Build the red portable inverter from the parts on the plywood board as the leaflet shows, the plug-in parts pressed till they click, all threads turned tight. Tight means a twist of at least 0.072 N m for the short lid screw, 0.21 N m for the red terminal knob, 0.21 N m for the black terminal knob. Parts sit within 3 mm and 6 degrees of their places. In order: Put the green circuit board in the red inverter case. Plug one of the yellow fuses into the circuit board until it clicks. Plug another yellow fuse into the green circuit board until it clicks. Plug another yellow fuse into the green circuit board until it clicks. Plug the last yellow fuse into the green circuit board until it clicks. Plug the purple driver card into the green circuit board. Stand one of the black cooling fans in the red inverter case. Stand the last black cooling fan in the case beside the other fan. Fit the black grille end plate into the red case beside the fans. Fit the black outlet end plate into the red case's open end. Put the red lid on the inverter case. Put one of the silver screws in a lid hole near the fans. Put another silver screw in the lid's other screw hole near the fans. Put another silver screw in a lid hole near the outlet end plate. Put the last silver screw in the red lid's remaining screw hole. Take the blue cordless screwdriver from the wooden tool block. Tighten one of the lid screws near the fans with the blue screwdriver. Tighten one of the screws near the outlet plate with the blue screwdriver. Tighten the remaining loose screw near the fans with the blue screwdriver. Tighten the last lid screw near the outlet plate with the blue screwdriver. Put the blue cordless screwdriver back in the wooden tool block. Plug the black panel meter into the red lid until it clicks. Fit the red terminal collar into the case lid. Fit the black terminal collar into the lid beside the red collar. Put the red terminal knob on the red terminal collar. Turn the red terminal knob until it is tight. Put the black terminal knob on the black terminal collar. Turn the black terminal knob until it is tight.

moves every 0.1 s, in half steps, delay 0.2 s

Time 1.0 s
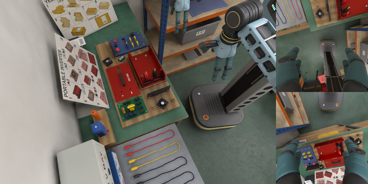C563 R542647420500600501510501400111t519434631i519566631m481566631r481434631e583602487 L568634346500600501490500600112t519566631i519434631m481434631r481566631e606597286

B518505510
B530511517
B539516522
B545519526
B548519528
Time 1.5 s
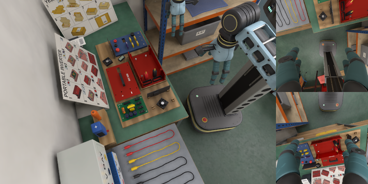C563 R534647414500600499513499401111t519434631i519566631m481566631r481434631e575602479 L562634340500600499487501599112t519566631i519434631m481434631r481566631e604597279

B547519527
B542517524
B534514520
B524509514
B512505507
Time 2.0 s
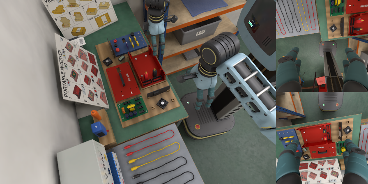C563 R510648388500600500522500402111t519434631i519566631m481566631r481434631e546602458 L544635317500600500478500598112t519566631i519434631m481434631r481566631e593597261

hold
hold
B501500501
B503501502
B504501503
